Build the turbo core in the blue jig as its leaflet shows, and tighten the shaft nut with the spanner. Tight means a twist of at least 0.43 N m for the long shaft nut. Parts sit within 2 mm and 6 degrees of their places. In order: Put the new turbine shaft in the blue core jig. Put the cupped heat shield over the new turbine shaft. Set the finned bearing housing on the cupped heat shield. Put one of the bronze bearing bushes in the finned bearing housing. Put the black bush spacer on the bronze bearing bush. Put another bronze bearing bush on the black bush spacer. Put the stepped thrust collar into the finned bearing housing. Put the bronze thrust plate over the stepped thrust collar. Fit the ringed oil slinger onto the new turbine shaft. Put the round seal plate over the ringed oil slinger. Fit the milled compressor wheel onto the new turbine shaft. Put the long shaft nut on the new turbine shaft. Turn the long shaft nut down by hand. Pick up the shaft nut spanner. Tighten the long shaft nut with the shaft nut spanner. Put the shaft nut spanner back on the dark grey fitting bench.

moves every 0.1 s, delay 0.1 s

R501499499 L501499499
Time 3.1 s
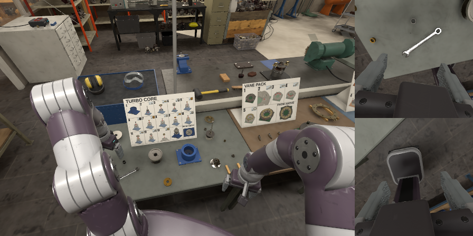C545 R561670308500600499596500472094e558550278 L423665350500600499596500472094e442552311

R501496499 L501496499
R500490499e500491499 L500489499e500490499
R500482498e500483500 L500481498e500482500
R500479498e500478502 L500478498e499478501
R501482498e501481503 L501482498e499482501
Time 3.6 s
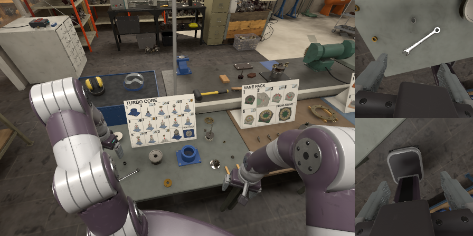C545 R561669308500600499596500472094e557551277 L423664350500600499596500472094e442553311

R501489499 L501489499e500489501
hold
hold
hold
hold
hold
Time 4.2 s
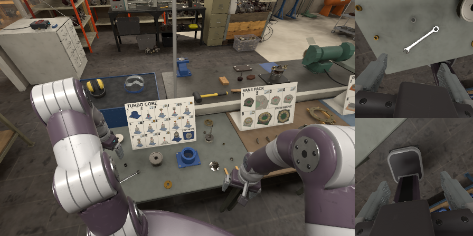C545 R561670308500600499596500472094e558550278 L423665350500600499596499472094e442552311

B504499505
B514497517
R501500500 B528495533
B540494548
B550493560
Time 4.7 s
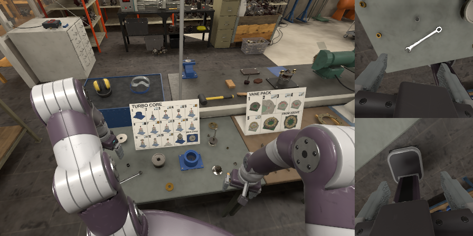C545 R561669309500600500596500472094e558550278 L423665351500600500596499472094e443552313

B557492568
B561491573
B563491575
B560492572
B555493566
